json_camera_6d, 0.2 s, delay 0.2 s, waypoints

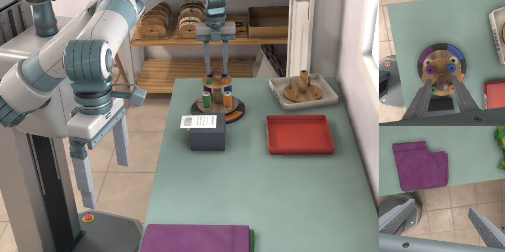R -161 105 1098, 5 84 53, -36 51 -78, 128. L 94 -193 1925, 5 85 53, 100 -3 -5, 46. Base. Camera 1031, -5 -84 -53
{"right": {"position": [-0.161, 0.105, 1.098], "rotation": [0.931, 0.154, -0.330, -0.361, 0.513, -0.779], "gripper": 0.128}, "left": {"position": [0.094, -0.193, 1.925], "rotation": [0.027, -0.529, 0.848, 0.998, -0.029, -0.050], "gripper": 0.046}, "base": [0.000, 0.000, 0.000]}

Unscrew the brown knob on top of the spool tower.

{"right": {"position": [-0.161, 0.105, 1.098], "rotation": [0.931, 0.153, -0.331, -0.361, 0.514, -0.778], "gripper": 0.128}, "left": {"position": [0.094, -0.193, 1.925], "rotation": [0.580, -0.454, 0.677, 0.813, 0.276, -0.512], "gripper": 0.046}, "base": [0.000, 0.001, 0.000]}
